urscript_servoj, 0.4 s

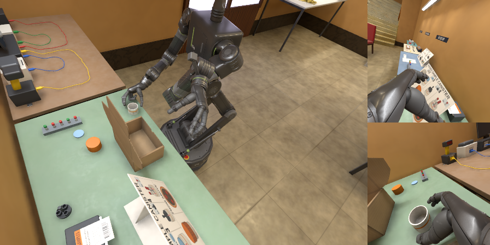R joints 14 18 -47 107 -8 -46 100, 455 36 836, 28 76 -59, 94 -35 0, 82, tips 15 -2 124, 24 95 126, 6 95 125, -10 40 66, -21 39 60. L joints 50 -7 35 137 -41 -89 43, 390 500 1185, 82 27 -51, 25 -96 -12, 96, tips 15 12 123, 21 -106 124, 4 -106 125, -13 -107 122, -28 -104 102. Torso joints 320. Base. Camera 601 848 1648, -35 -55 -76, -91 39 14
servoj([0.2492, 0.3091, -0.8179, 1.8590, -0.1367, -0.7995, 1.7388]) # right
rq_move(38) # right
set_thumb([0.015, -0.002, 0.124]) # right
set_index([0.024, 0.095, 0.126]) # right
set_middle([0.006, 0.095, 0.125]) # right
set_ring([-0.010, 0.040, 0.066]) # right
set_little([-0.021, 0.039, 0.060]) # right
servoj([0.8715, -0.1174, 0.6090, 2.3934, -0.7202, -1.5590, 0.7475]) # left
rq_move(0) # left
set_thumb([0.015, 0.012, 0.123]) # left
set_index([0.021, -0.106, 0.124]) # left
set_middle([0.004, -0.106, 0.125]) # left
set_ring([-0.013, -0.107, 0.122]) # left
set_little([-0.028, -0.104, 0.102]) # left
set_torso([0.320])
set_base([0.000, 0.000, 0.0000])

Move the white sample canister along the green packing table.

servoj([0.2574, 0.2383, -0.8301, 1.7594, -0.1877, -0.7586, 1.7488]) # right
rq_move(37) # right
set_thumb([0.015, -0.002, 0.125]) # right
set_middle([0.006, 0.094, 0.125]) # right
